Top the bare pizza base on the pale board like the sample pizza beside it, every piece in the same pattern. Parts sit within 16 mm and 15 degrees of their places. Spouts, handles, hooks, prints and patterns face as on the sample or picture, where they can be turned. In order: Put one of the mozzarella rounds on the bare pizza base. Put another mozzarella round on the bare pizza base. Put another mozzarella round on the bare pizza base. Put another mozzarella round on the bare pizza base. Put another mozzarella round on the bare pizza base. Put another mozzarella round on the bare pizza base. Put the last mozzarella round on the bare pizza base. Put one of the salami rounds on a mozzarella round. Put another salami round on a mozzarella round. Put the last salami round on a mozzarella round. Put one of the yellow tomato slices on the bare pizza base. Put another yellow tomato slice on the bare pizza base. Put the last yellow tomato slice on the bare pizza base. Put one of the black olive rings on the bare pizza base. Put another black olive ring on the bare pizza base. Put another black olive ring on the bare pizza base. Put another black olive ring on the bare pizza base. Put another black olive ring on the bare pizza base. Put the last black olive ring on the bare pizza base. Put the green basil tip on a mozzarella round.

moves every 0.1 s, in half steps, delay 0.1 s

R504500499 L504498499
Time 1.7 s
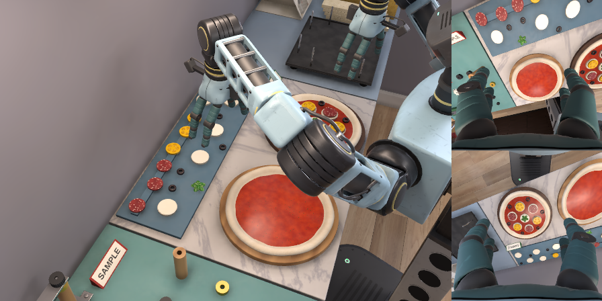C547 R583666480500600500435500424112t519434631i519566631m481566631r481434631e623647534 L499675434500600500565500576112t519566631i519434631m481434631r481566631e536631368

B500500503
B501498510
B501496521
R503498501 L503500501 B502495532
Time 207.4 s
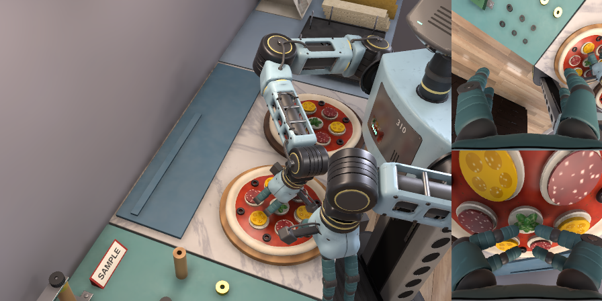C547 R533733424477594525427500431019t519483608i519518609m481516608r481484608e533669485 L543675348500600500479500598112t519566631i519434631m481434631r481566631e618631338

R501488504
R501478504
R501468502t500502499i500497499m500499500r500501500
R503470501i500497499m500498500r500502500
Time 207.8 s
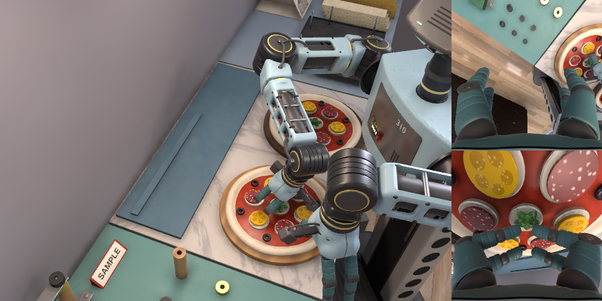C547 R533731424477594525427500431013t519486608i519515608m481514607r481486607e533668485 L543675347500600500479500598112t519566631i519434631m481434631r481566631e618631338

R503478501t500499501i500501501m500501502r500499502
Rt500501500i500499500m500499500r500501500
Rt500500502i500501502m500501502r500499502
Rt500500501m500500501r500500501
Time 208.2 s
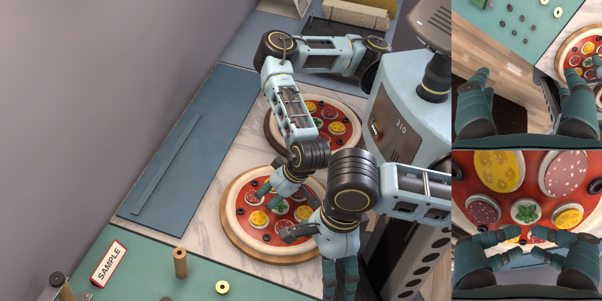C547 R533728424477594525427500431011t519486608i519513608m481514608r481486608e533666485 L543675347500600500479500598112t519566631i519434631m481434631r481566631e618631338

Rt500489501i500511501m500511501r500489501
R499500504t500486502i500514503m500514503r500486503
R497502505m500512503r500488503
R497508505
R499510503
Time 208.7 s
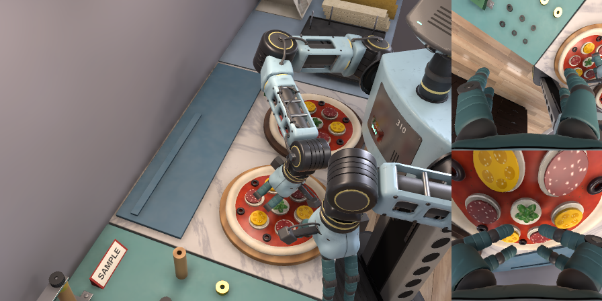C547 R533728424477594525427500431034t519474611i519525611m481525611r481475611e533666485 L543675347500600500479500598112t519566631i519434631m481434631r481566631e618631338

R501508502
R501504502
hold
hold
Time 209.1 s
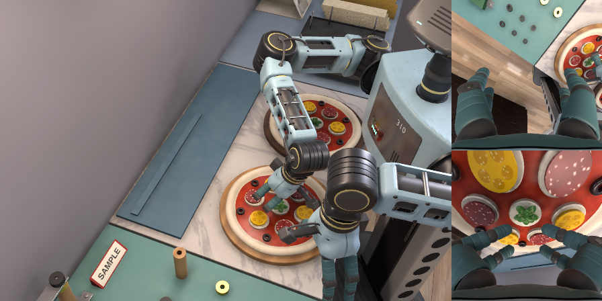C547 R532729424477594525427500431038t519473611i519527612m481527612r481473612e533667485 L543675347500600500479500598112t519566631i519434631m481434631r481566631e618631338

hold
R501502502
R503508501
R503512501
R503514501
